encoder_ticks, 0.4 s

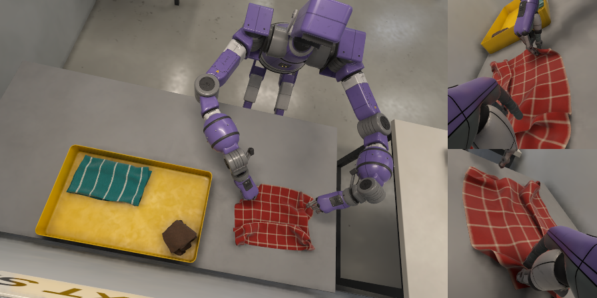R joints 119 29 -89 68 93 -51 -12, 672 -70 815, 0 -1 -100, 66 75 -1, 0, tips 17 58 120, 16 72 125, 6 46 65, -10 43 56. L joints 112 36 -61 56 96 -77 -48, 667 212 866, 0 0 -100, -46 89 0, 39, tips 15 -10 124, 15 -84 125, 6 -43 74, -10 -40 66. Torso joints 290. Base. Camera 939 -240 1882, -38 4 -93, -20 97 12
3405,2374,1038,2821,3106,1469,1909,0,17,58,120,16,72,125,6,46,65,-10,43,56,3324,2463,1359,2690,3139,1177,1505,39,15,-10,124,15,-84,125,6,-43,74,-10,-40,66,290,0,0,2048

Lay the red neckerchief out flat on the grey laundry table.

3403,2371,1036,2817,3106,1467,1908,0,18,71,114,18,51,119,7,46,64,-10,42,56,3278,2491,1385,2732,3173,1242,1505,39,15,-10,124,15,-85,125,6,-43,75,-10,-40,66,290,0,0,2048
